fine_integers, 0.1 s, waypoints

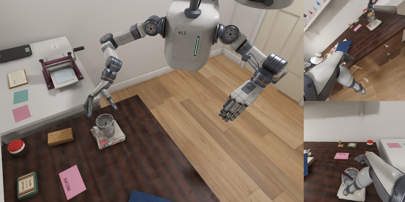R 489 -306 163, 52 38 -76, 59 -81 0, 96, tips 15 -12 123, 21 104 125, 4 106 125, -13 107 122, -28 104 102. L 398 240 236, 0 1 -100, -69 72 1, 96, tips 15 12 123, 21 -106 124, 4 -106 125, -13 -107 122, -28 -104 102. Camera 1009 53 826, -69 -17 -71, -25 97 1
48925,-30634,16326,-26280,-8550,-9664,9600,1505,-1247,12288,2087,10445,12464,366,10629,12520,-1280,10680,12184,-2793,10398,10240,39793,23963,23564,11752,-29130,-127,9600,1505,1200,12308,2111,-10566,12424,400,-10619,12530,-1255,-10691,12154,-2815,-10436,10223

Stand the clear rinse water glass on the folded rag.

47123,-31873,19126,-26253,-8570,-9654,9600,1537,-1257,12248,2097,10631,12337,371,10650,12517,-1274,10676,12187,-2799,10541,10215,39786,23970,23564,11781,-29080,-167,9600,1504,1197,12309,2111,-10565,12424,400,-10618,12530,-1256,-10691,12154,-2816,-10435,10223
